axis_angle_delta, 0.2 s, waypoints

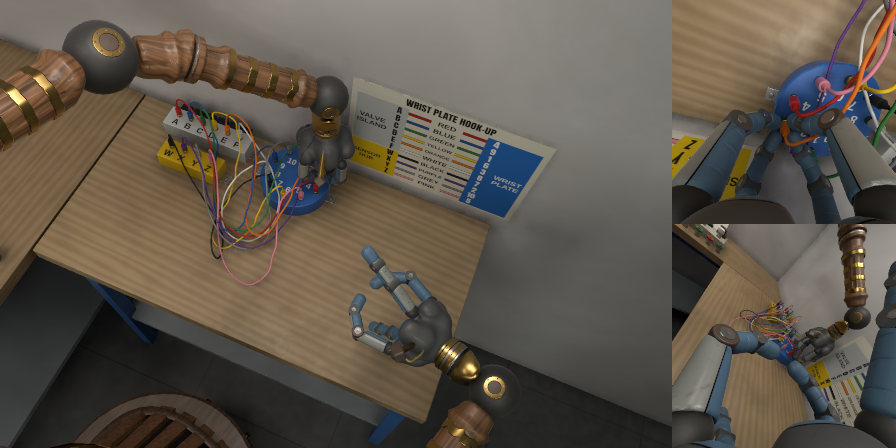R 575 -237 248, 12 98 -18, 99 -13 0, 21, tips 0 -21 163, 146 0 157, 0 20 163, -146 0 157. L 821 32 76, 2 2 -100, -97 25 -2, 18, tips 0 19 178, 18 0 178, 0 -18 178, -18 0 178. Base. Camera 214 -379 1243, 39 23 -89, 59 -81 5

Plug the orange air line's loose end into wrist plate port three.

right position: 0.0 0.0 0.0; rotation: -0.51 -0.53 0.68 0.6; gripper: 2.1; thumb: 0.0 0.0 0.1; index: 0.0 0.0 0.0; middle: 0.0 0.0 0.0; ring: 0.1 0.0 0.0
left position: -0.1 0.0 0.4; rotation: -0.98 -0.04 0.21 0.1; gripper: 2.7; thumb: 0.0 0.4 0.1; index: 0.4 0.0 0.1; middle: 0.0 -0.4 0.1; ring: -0.6 0.0 0.1
base: 0.0 0.0 0.0
